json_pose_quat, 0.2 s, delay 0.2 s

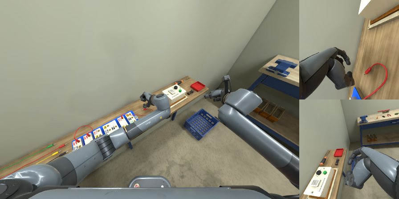R 521 -327 231, 59 41 -70, 43 -89 -16, 9, tips 17 28 107, 26 64 109, 6 44 75, -13 40 67. L 592 45 72, 5 58 -81, -98 -12 -14, 11, tips 17 -27 107, 26 -65 109, 6 -44 75, -13 -40 67. Base. Head 0 48. Camera 129 0 625, 67 0 -74, 0 -100 0
{"right": {"position": [0.521, -0.327, 0.231], "rotation": [0.155, -0.904, -0.174, -0.358], "gripper": 0.009, "thumb": [0.017, 0.028, 0.107], "index": [0.026, 0.064, 0.109], "middle": [0.006, 0.044, 0.075], "ring": [-0.013, 0.040, 0.067]}, "left": {"position": [0.592, 0.045, 0.072], "rotation": [0.249, -0.726, 0.616, 0.177], "gripper": 0.011, "thumb": [0.017, -0.027, 0.107], "index": [0.026, -0.065, 0.109], "middle": [0.006, -0.044, 0.075], "ring": [-0.013, -0.040, 0.067]}, "base": [0.000, 0.000, 0.000], "head": [-0.001, 0.836]}

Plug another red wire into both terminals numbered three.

{"right": {"position": [0.521, -0.327, 0.230], "thumb": [0.017, 0.029, 0.107], "middle": [0.006, 0.044, 0.074]}, "left": {"position": [0.591, 0.050, 0.019], "rotation": [0.325, -0.692, 0.604, 0.225], "thumb": [0.017, -0.028, 0.107]}}
